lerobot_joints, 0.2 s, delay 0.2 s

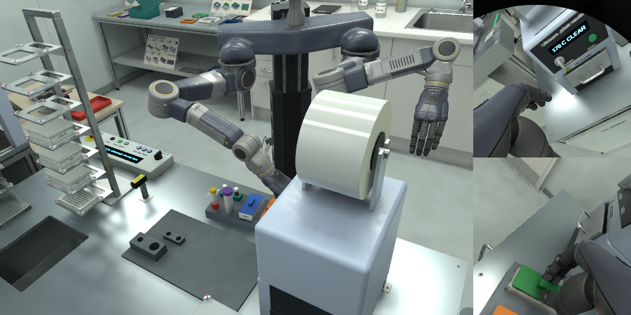R joints 48 93 -111 104 95 -32 -10, 451 -93 87, -1 1 -100, 48 88 0, 7, tips 15 35 124, 23 56 125, 7 58 125, -10 43 56, -22 42 51. L joints -28 100 69 103 -66 -115 -94, 462 270 305, 0 0 -100, -87 50 0, 96, tips 15 12 123, 21 -106 124, 4 -106 125, -13 -107 122, -28 -104 102. Torso joints 560. Base. Camera 1340 -207 898, -82 -2 -57, 3 100 -8
{"right_j1.pos": 47.7, "right_j2.pos": 92.9, "right_j3.pos": -111.2, "right_j4.pos": 103.7, "right_j5.pos": 94.8, "right_j6.pos": -31.8, "right_j7.pos": -10.4, "right_grip.pos": 8, "right_thumb_x.pos": 14.7, "right_thumb_y.pos": 34.7, "right_thumb_z.pos": 124.4, "right_index_x.pos": 23.4, "right_index_y.pos": 56.4, "right_index_z.pos": 125.5, "right_middle_x.pos": 6.6, "right_middle_y.pos": 57.6, "right_middle_z.pos": 125.3, "right_ring_x.pos": -10.1, "right_ring_y.pos": 42.9, "right_ring_z.pos": 55.8, "right_little_x.pos": -22.0, "right_little_y.pos": 41.6, "right_little_z.pos": 51.0, "left_j1.pos": -28.1, "left_j2.pos": 100.3, "left_j3.pos": 69.1, "left_j4.pos": 102.9, "left_j5.pos": -66.3, "left_j6.pos": -115.4, "left_j7.pos": -94.2, "left_grip.pos": 100, "left_thumb_x.pos": 15.1, "left_thumb_y.pos": 12.0, "left_thumb_z.pos": 123.1, "left_index_x.pos": 21.1, "left_index_y.pos": -105.7, "left_index_z.pos": 124.2, "left_middle_x.pos": 4.0, "left_middle_y.pos": -106.2, "left_middle_z.pos": 125.3, "left_ring_x.pos": -12.5, "left_ring_y.pos": -106.9, "left_ring_z.pos": 121.5, "left_little_x.pos": -28.1, "left_little_y.pos": -104.4, "left_little_z.pos": 102.2, "t1.pos": 560.2, "forward.pos": 0.0, "left.pos": 0.0, "turn_left.pos": 0.0}

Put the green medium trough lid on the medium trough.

{"right_j1.pos": 47.4, "right_j2.pos": 92.2, "right_j3.pos": -112.1, "right_j4.pos": 103.1, "right_j5.pos": 93.6, "right_j6.pos": -31.2, "right_j7.pos": -8.3, "right_grip.pos": 0, "right_thumb_x.pos": 15.7, "right_thumb_y.pos": 46.8, "right_thumb_z.pos": 120.5, "right_index_x.pos": 22.4, "right_index_y.pos": 49.5, "right_index_z.pos": 122.5, "right_middle_x.pos": 5.5, "right_middle_y.pos": 52.7, "right_middle_z.pos": 122.3, "right_ring_x.pos": -10.2, "right_ring_y.pos": 43.1, "right_ring_z.pos": 55.5, "right_little_x.pos": -21.6, "right_little_y.pos": 41.5, "right_little_z.pos": 51.0, "left_j1.pos": -28.1, "left_j2.pos": 100.3, "left_j3.pos": 69.1, "left_j4.pos": 102.9, "left_j5.pos": -66.3, "left_j6.pos": -115.4, "left_j7.pos": -94.2, "left_grip.pos": 100, "left_thumb_x.pos": 15.1, "left_thumb_y.pos": 12.0, "left_thumb_z.pos": 123.1, "left_index_x.pos": 21.1, "left_index_y.pos": -105.7, "left_index_z.pos": 124.2, "left_middle_x.pos": 4.0, "left_middle_y.pos": -106.2, "left_middle_z.pos": 125.3, "left_ring_x.pos": -12.5, "left_ring_y.pos": -106.9, "left_ring_z.pos": 121.5, "left_little_x.pos": -28.1, "left_little_y.pos": -104.4, "left_little_z.pos": 102.2, "t1.pos": 560.2, "forward.pos": 0.0, "left.pos": 0.1, "turn_left.pos": 0.0}
